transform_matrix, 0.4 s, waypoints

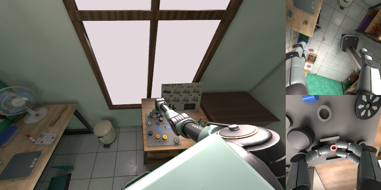R 532 -370 8, 4 6 -100, 48 87 7, 11, tips 0 -15 129, 12 12 131, -12 12 131. L 389 453 521, 1 -1 -100, 0 -100 1, 126, tips 0 75 145, 12 -74 147, -12 -74 147. Base. Head -26 46. Camera 126 -34 862, 63 -30 -72, -43 -90 0
right matrix: -0.875 0.482 0.036 0.532 0.484 0.873 0.061 -0.370 -0.002 0.071 -0.997 0.008; gripper: 0.011; thumb: 0.000 -0.015 0.129; index: 0.012 0.012 0.131; middle: -0.012 0.012 0.131
left matrix: 1.000 0.000 0.013 0.389 0.000 -1.000 -0.008 0.453 0.013 0.008 -1.000 0.521; gripper: 0.126; thumb: 0.000 0.075 0.145; index: 0.012 -0.074 0.147; middle: -0.012 -0.074 0.147
base: 0.000 0.000 0.000
head: -0.449 0.801

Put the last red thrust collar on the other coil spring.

right matrix: -0.875 0.482 0.037 0.533 0.483 0.873 0.062 -0.370 -0.002 0.072 -0.997 0.008; gripper: 0.006; thumb: 0.000 -0.013 0.128; index: 0.012 0.009 0.129; middle: -0.012 0.008 0.129
left matrix: 1.000 0.000 0.014 0.389 0.000 -1.000 -0.008 0.453 0.014 0.008 -1.000 0.521
